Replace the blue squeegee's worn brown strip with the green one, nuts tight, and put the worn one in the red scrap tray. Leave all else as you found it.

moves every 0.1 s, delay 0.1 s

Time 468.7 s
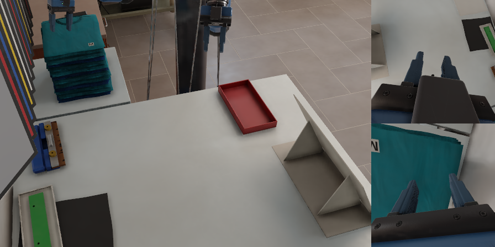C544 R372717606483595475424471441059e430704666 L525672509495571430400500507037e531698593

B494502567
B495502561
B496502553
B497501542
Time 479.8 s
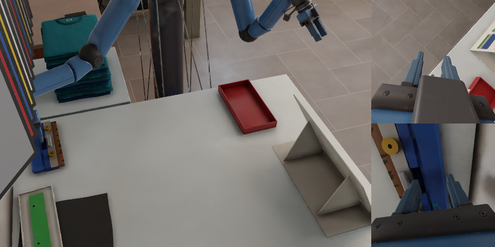C544 R352780512502600493407499464049e406723573 L637720603555571456437500422037e571746656

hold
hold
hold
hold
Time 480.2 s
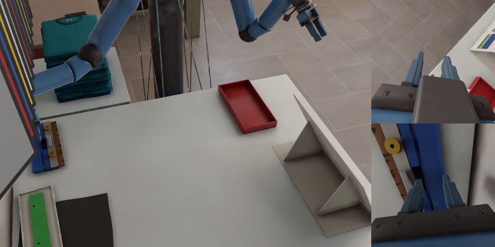C544 R352779511502600494407500464037e406723573 L637720602555571456437500422037e571746656

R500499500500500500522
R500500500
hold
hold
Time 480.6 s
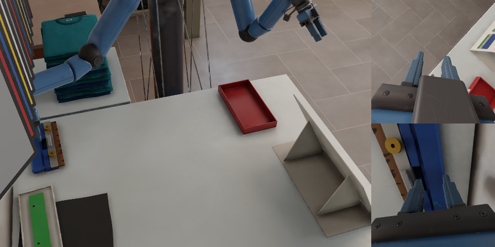C544 R352779512502600494407500464037e406723573 L637720603555571456437500422037e571746656

hold
hold
hold
hold
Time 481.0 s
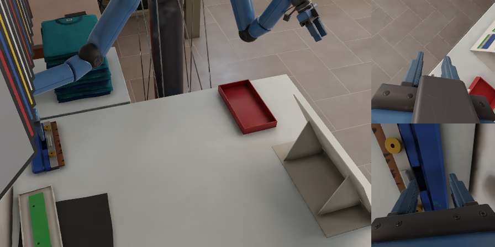C544 R352779512502600494407500464059e406723573 L637720603555571456437500422037e571746656

R500501500
R499506500
R499512500
R499518500
R499521500
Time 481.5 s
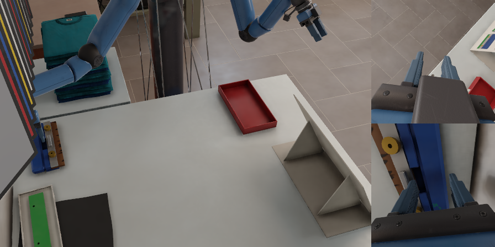C544 R352782512502600494407500464059e406723573 L637720603555571456437500422037e571746656

R499517500
R499512500
hold
R500501500
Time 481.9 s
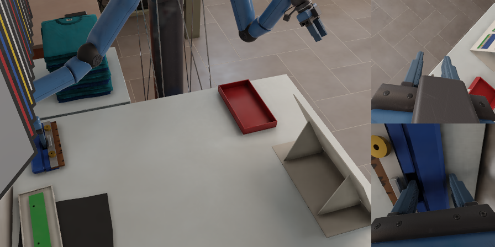C544 R352790512503600494407500464059e405722572 L637720602555571456437500422037e571746656

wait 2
R500500500500500500478
hold
R500499500
hold
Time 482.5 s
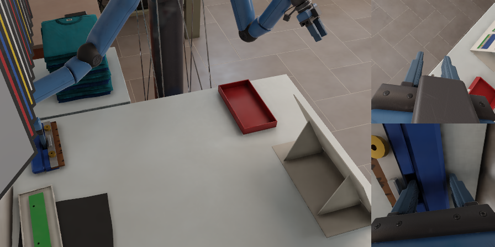C544 R352790511502600494407500464059e405722572 L637720603555571456437500422037e571746656

hold
hold
R502500500
R509500499500499500500
R520500498500498500500
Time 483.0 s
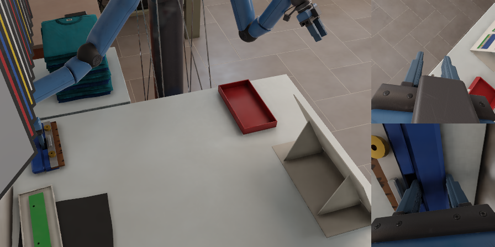C544 R352790511502600494407500464047e405722572 L637720602555571456437500422037e571746656

R534500496500497500500
R545500494500496500500
R551500494500495500500
R553500496500495500500
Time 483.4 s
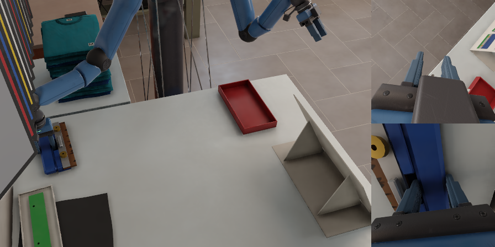C544 R365790510503600494408500460047e415730575 L637720602555571456437500422037e571746656

R554500499500495500500
R554500502500494500500
R553500506500494500500
R552500509500495500500
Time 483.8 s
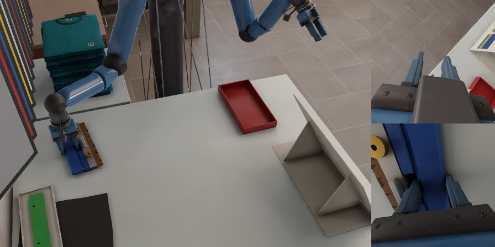C544 R389790509503600494412500453047e428739581 L637720602555571456437500422037e571746656

R550500512500495500500
R548500514500495500500
R546500515500495500500
R544500514500495500500
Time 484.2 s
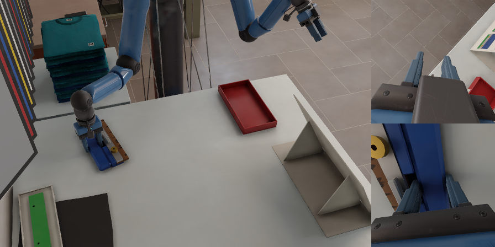C544 R411790514504600494416500446047e440746590 L637720602555571456437500422037e571746656

R544500514500496500500
R544500514500496500500
R544500514500495500500
R544500514500495500500
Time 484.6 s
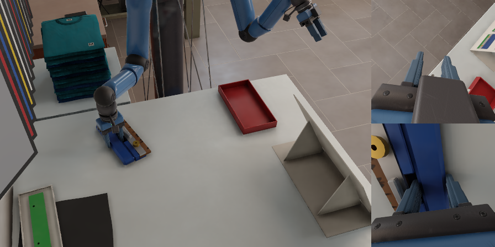C544 R430790521504600494419500441047e447750599 L637720602555571456437500422037e571746656

R544500514500495500500
R543500514500495500500
R543500515500496500500
R544500515500496500500
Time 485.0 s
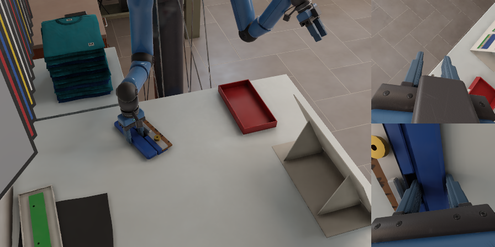C544 R450790527504600495424500435047e452751607 L637720603555571456437500422037e571746656

R544500514500495500500
R544500514500495500500
R544500514500495500500
R543500514500495500500
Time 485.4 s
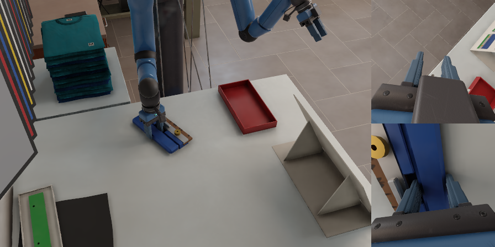C544 R470790533504600495428500431047e454752613 L637720603555571456437500422037e571746656

R542500513500495500500
R539500512500496500500
R530500509500497500500
R519500506
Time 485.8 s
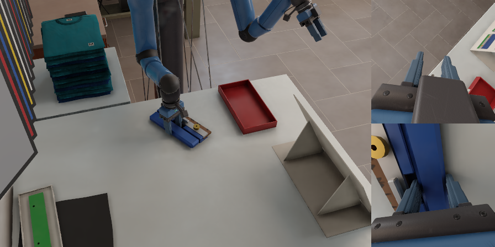C544 R488790540505600495432500426047e456752614 L637720603555571456437500422037e571746656

R509500503499499500500
hold
hold
R500500500500500500513
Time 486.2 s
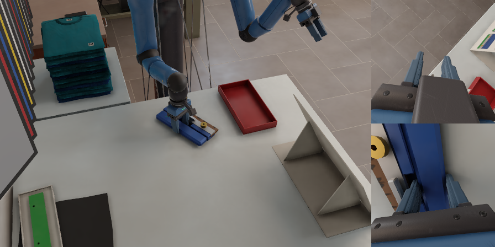C544 R494790541505600496434500425047e457752613 L637720603555571456437500422037e571746656

hold
hold
hold
hold
R500494500499500499500
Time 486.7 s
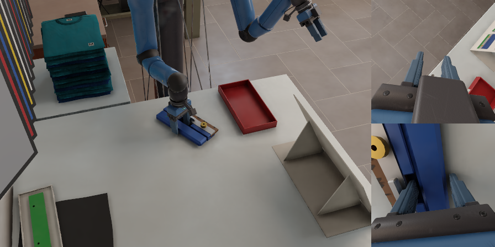C544 R494790541505600496434500425060e457752613 L637720603555571456437500422037e571746656

R500486499497500499500
R499477498496500498500
R497469497495500497500
R489469491494501496500
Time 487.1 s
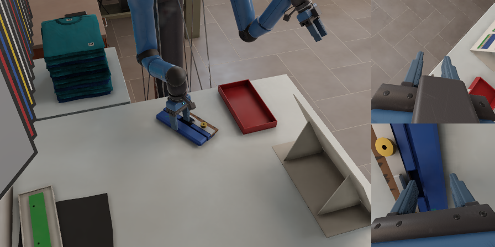C544 R493783541507599491434498425060e457752614 L637720603555571456437500422037e571746656

R479475484494503496500
R470481478495504496500
R464484474496504496500
R461484472496505496500
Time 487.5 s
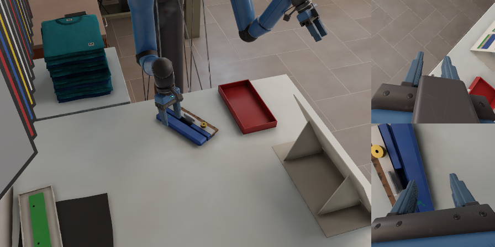C544 R483772533513597482431496428060e456752612 L637720603555571456437500422037e571746656

R461483471495505496500
R461484471495505496500
R460484471496505496500
R460484472496505496500
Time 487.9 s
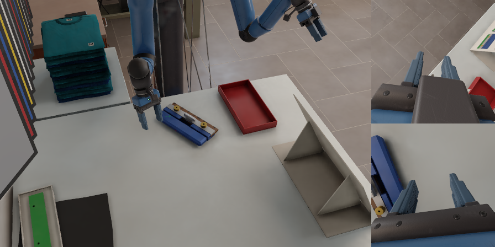C544 R465765520518595474425497434060e454751604 L637720603555571456437500422037e571746656

R460484472496505495500
R461483472496505495500
R461483472496505496500
R460483471495505496500
